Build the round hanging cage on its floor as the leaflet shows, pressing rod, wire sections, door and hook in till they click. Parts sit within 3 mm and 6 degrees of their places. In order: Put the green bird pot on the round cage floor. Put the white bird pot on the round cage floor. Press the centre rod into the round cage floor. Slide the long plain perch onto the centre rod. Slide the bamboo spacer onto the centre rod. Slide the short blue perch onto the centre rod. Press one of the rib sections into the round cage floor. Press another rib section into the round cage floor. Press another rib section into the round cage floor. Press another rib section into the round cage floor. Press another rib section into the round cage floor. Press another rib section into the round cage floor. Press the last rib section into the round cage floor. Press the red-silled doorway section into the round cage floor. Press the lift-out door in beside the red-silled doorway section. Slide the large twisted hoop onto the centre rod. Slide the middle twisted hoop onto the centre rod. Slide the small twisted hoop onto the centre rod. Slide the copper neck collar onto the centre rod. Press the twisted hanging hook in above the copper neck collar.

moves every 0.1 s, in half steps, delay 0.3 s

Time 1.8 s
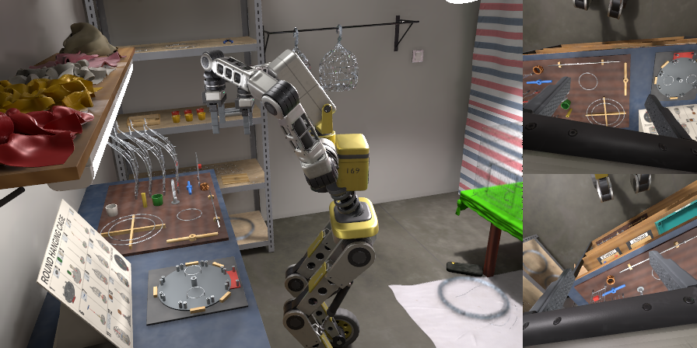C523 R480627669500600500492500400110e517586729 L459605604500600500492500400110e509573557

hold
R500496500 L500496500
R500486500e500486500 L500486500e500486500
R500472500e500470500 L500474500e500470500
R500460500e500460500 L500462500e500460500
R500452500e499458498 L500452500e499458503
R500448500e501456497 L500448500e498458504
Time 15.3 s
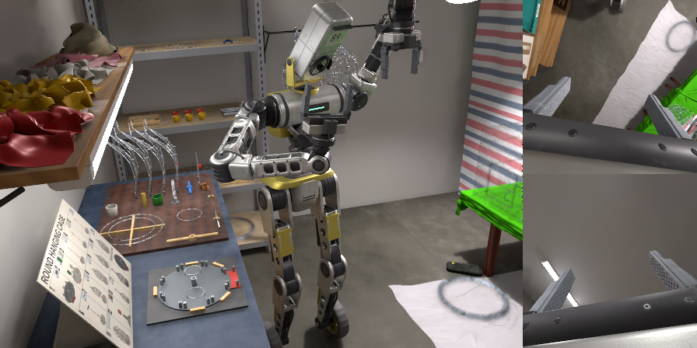C523 R540561543507400504406492467110e468624562 L604569598500600500589500545110e618537665

R404482410528462417500e597508509
R410512399533462417500e591504514
R422542397530466416500e588494516
R435564403527470418500e584488518
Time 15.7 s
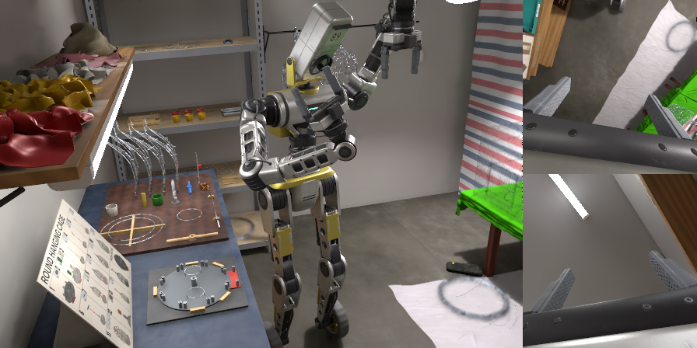C523 R526555541450414502430540440110e491631562 L604569598500600500589500545110e618537665

R446574418519478420500e573482518
R452574436507490427500e565474516
R453564451496502433500e553464511
R452552465487514441500e541456507
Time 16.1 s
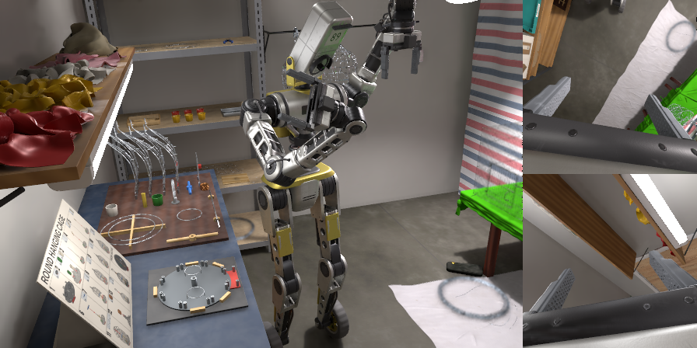C523 R508563520412462470485580442110e509630565 L604569598500600500589500545110e618537665

R452540477479524452500e533448502
R457532485476530463500e529446502
R468528488474530471500e524446502
R482526489474528475500e519442501
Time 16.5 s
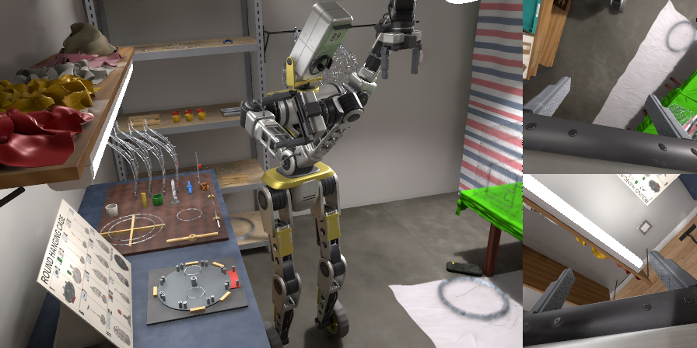C523 R498577509405509471525576440110e521623568 L604569598500600500589500545110e618537665

R497526490475524480500e520442502
R513524490475520484500e518446508
R530522488476514486500e517448509 Le500500500
R542516490474508487500e515450510
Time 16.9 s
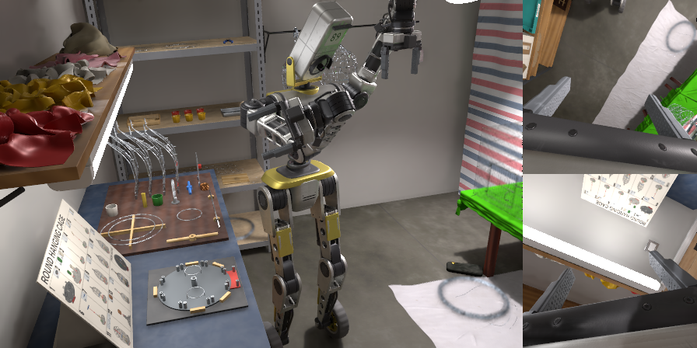C523 R491584506405528489525556421110e526611568 L604569598500600500589500545110e618537665

R555512491473504490500e516452512
R568506493472502491500e513450515
R578496495469498490500e510448517
R587490499468492488500e513454518
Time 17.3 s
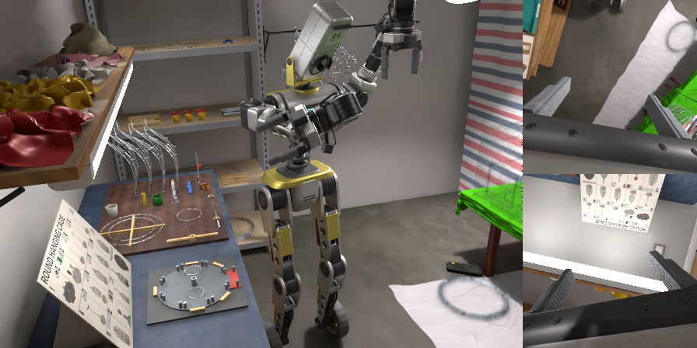C523 R496589503407537494521538410110e530599570 L604569598500600500589500546110e618537665

R589484502467490487500e512458521
R586480506472486484500e511460519
R577480506483484482500e504462519
R559488503500478479500e503466514
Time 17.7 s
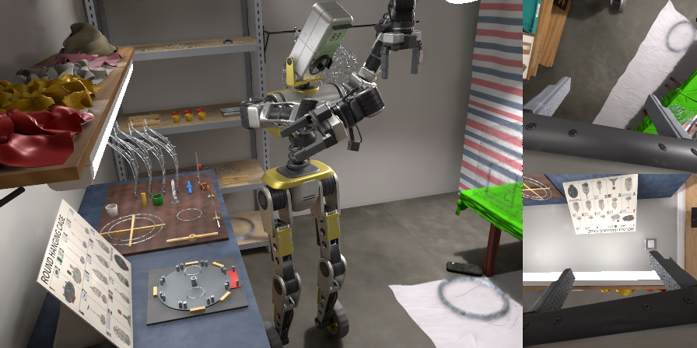C523 R513588502410541484524515404110e532589573 L604569598500600500589500545110e618537665

R535502496522472478500e501472509
R510520490542468481500e491480505
R488532484550466483500e489484497
R477540483551466485500e489492497
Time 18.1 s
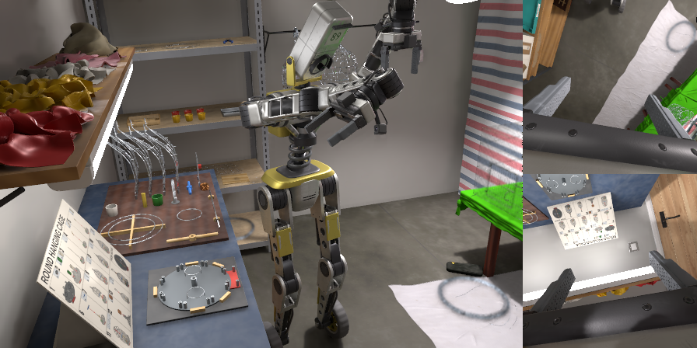C523 R529584504419549467537499407110e534580577 L604569598500600500589500545110e618537665

R476542486546466488500e491494496
R478540490541466488500e494494497
R479540491539466487500
R477540492536466486500
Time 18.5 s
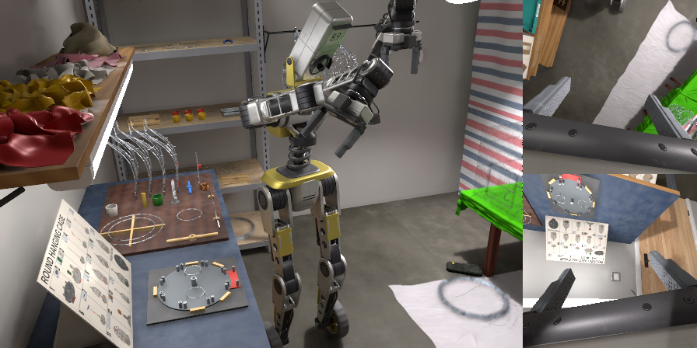C523 R529590501436570470560522423110e532577577 L604569598500600500589500545110e618537665

R477540492532466488500
R479538496530468488500
R483538498527468487500
R485538497524468486500
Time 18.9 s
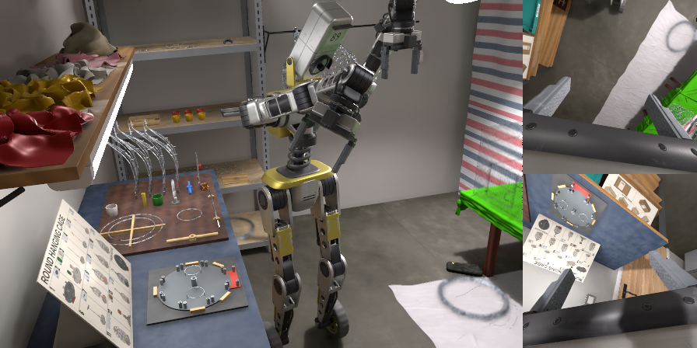C523 R524599499450584478579534450110e530576576 L604569598500600500589500545110e618537665

R486536499522470485500
R487534501520472486500
R489532502515472487500
R490530503514472488500
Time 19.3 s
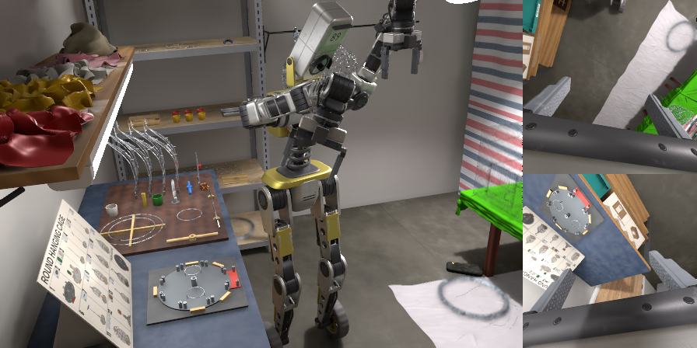C523 R520608498463592485592533478110e528576575 L604569598500600500589500545110e618537665

R493528504514474488500
R492528502511476487500
R492528502509478488500
R494524506507478489500e495490499
